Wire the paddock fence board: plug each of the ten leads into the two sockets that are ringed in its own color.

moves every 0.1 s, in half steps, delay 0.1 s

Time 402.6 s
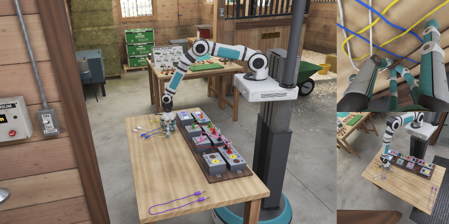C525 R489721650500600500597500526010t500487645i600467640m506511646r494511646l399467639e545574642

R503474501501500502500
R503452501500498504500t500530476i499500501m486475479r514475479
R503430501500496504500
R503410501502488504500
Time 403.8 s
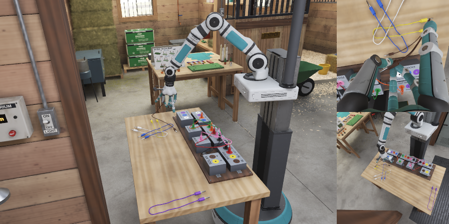C525 R490671653488599502575508566010t500487645i598468641m507511646r493511646l400467640e568536641

R506394515508466509500
R508396514509466511500
R508396514509466511500
R508396514511468510500
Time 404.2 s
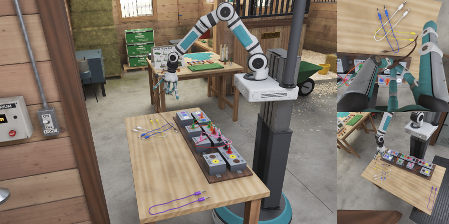C525 R491648656479598504554509584010t500487645i598468641m507511646r493511646l400467640e583523639

R507398512514468511500
R507400510515468513500
R506402508515468513500
R506402508514468511500
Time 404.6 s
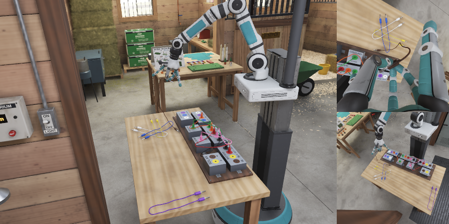C525 R492626658468595506531504595010t500487645i598468641m507511646r493511646l400467640e598515637

R505402507516470513500t500530477m488474479r512474478
R505402507517470514500
R504404505516470513500
R504404505518472512500
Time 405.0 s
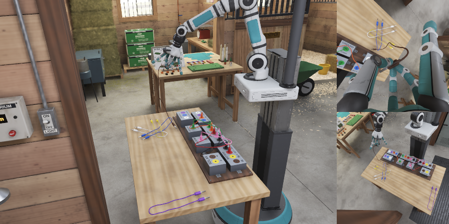C525 R492602660456589509505492600010t500487645i598468641m507511646r493511645l400467640e615510634

R504406505521472513500
R505408502521472513500
R505410502518474512500
R503432503515480509500
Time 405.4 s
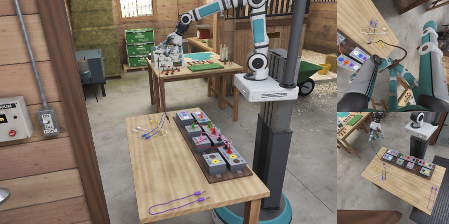C525 R493581660446583511485477596010t500487645i598468641m507511646r493511645l400467640e625509632

R502468504
hold
Rm489473479r511473479
hold
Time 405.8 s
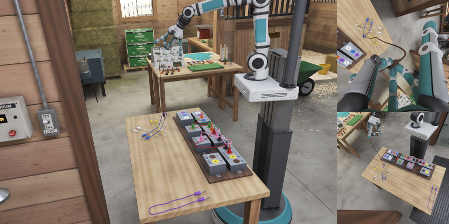C525 R493575660443581512479472594010t500487645i598468641m507511646r493511645l400467640e627509632

R503498501
hold
hold
hold
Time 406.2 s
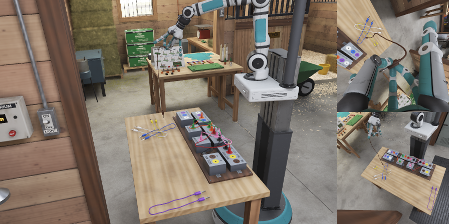C525 R492575660443581512479472594010t500487645i598468641m507510646r493510645l400467640e627509632

hold
R500498461503488501500
R497500418506474499500
R495500398506470498500
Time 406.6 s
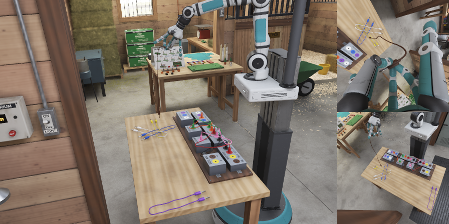C525 R492575657442581510476471593010t500487645i598468641m507510646r493510645l400467640e627509631

R494500396506470498500
R495500398506468499500
R496500399506468499500
R496500399506468498500
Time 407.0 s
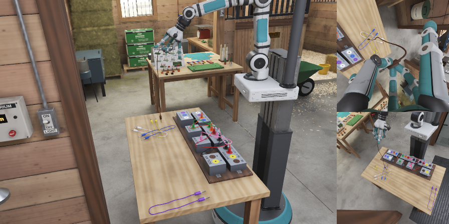C525 R491575634442581502455466583010t500487645i598468641m507510646r493510645l400467640e628509631

R495502398506468498500
R495504398504468500500m490473480r510473479
R496502399504470500500
R496504399504470500500
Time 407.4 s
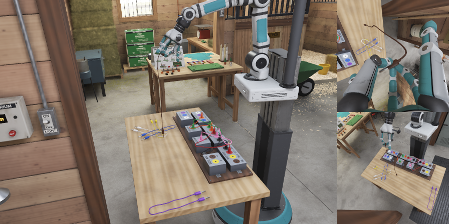C525 R489576608444582491435463566010t500487645i598468641m507510646r493510645l400467640e623509630

R494504400504470500500
R494506400504470500500
R496506399505470502500
R496506399505472502500
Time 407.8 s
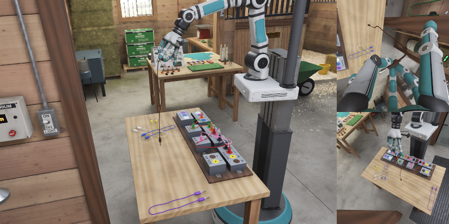C525 R487578585447583483422460548010t500487646i598468641m507510646r493510645l400467640e616510626

R496508401505472502500
R495510402505472502500
R495512402505474502500
R494516400503474503500
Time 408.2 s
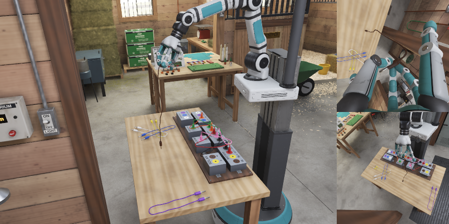C525 R486580562450584477414457529010t500487646i598468641m507510646r493510645l400467640e607513619

R494520400503474503500
R494524405505476502500
R493530407505478502500
R491544414505478502500
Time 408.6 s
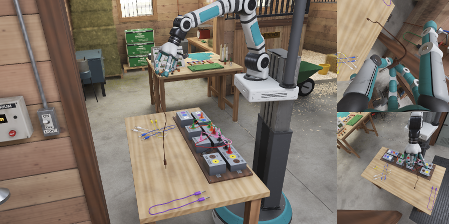C525 R484586539454584471411455510010t500487646i598468641m507510646r493510645l400467640e597518610

R489558430506482499500m491473480r509473479
R485570476509488496500
R482578523510494493500
R482568564509500492500
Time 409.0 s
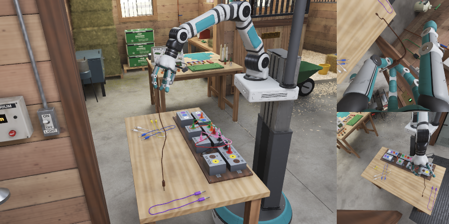C525 R481600528459587472410457497010t500486646i598468641m507510646r493510645l400467640e588525603

R483554586509502492500
R482540595510504493500
R483538597510504493500
R484542594510504493500
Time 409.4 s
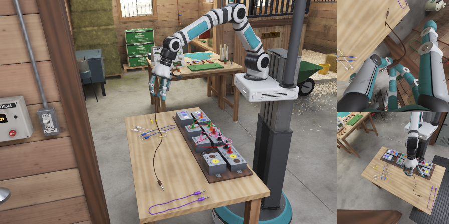C525 R476612547464591479407462496010t500486646i598468641m507510646r493510645l400467640e585526607

R485548591509504492500
R484554588509504492500
R484560583509504492500
R484564579509502490500
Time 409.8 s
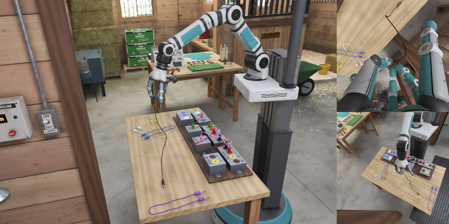C525 R473622564469594486405468496010t500486646i598468641m507510646r493510645l400467640e581527610

R487570575507502491500m492473480
R487574571507502491500
R488578568506500489500
R489582561506500489500
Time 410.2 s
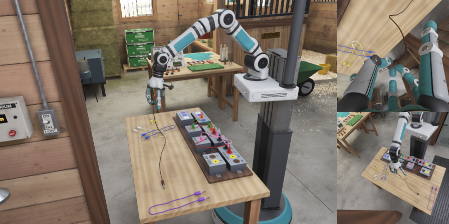C525 R469638580476597492403476495010t500486646i598468641m507510646r493510645l400467640e572533613

R490584557507498491500
R491588554507498491500
R491590550504498489500t500531476m492473481r508473480
R493592544504496489500
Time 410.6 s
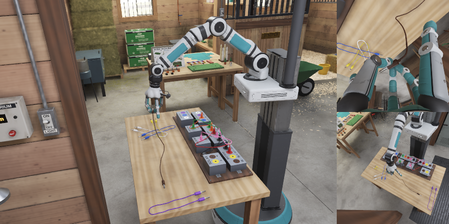C525 R467657593484599496401484493010t500486646i598468641m507510646r493510645l400467640e562543615

R493594540502494490500
R496596537503494492500
R496598532503494492500
R497598528501494493500
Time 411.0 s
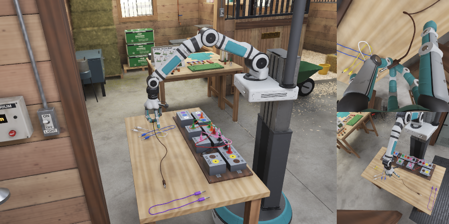C525 R465682602494600499401493489010t500486646i598468641m507510646r493510645l400467640e550562618

R497600523502492495500
R497600519502492495500
R499598513500492496500
R500584511501494497500
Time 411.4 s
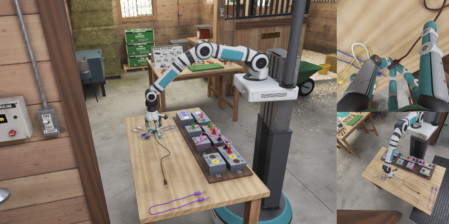C525 R464704607499600500401499483010t500486646i598468641m507510646r493510645l400467640e544581619

R501564508500496500500
R502542504
R503528503
R503520501500500500500
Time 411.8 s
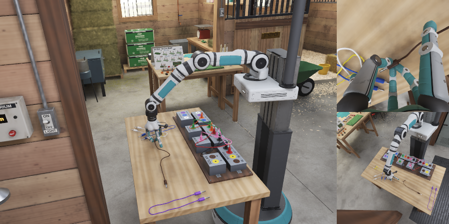C525 R464717608500600500402500480010t500486646i598468641m507510646r493510645l400467640e543591619

R501514502
Rm493473481r507473480
hold
hold
